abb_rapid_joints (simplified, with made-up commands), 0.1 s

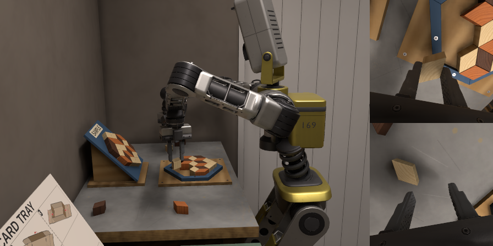R joints 89 66 -90 98 -92 91 -25, 439 -353 74, -2 -3 -100, -85 53 0, 54. L joints 116 8 -116 100 -66 66 10, 382 -11 97, 0 1 -100, -94 -34 0, 32. Torso joints 381. Base. Camera 240 1313 538, 8 -97 -23, -100 -8 -2
T_ROB_R: MoveAbsJ [88.6,65.7,-90.3,98.3,-91.7,90.6,-25.2], v10, fine, tool0;
T_ROB_R: g_MoveTo 53.5;
T_ROB_L: MoveAbsJ [115.8,8.3,-116.0,100.0,-66.5,66.3,10.4], v10, fine, tool0;
T_ROB_L: g_MoveTo 31.5;
Set_torso [380.7];
Set_base [0.0,0.0,0.0];

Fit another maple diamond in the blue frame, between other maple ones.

T_ROB_R: MoveAbsJ [87.5,66.7,-89.7,92.2,-91.3,88.9,-31.2], v300, fine, tool0;
T_ROB_L: MoveAbsJ [116.1,2.1,-115.1,98.6,-65.1,64.6,23.0], v300, fine, tool0;
T_ROB_L: g_MoveTo 28.5;
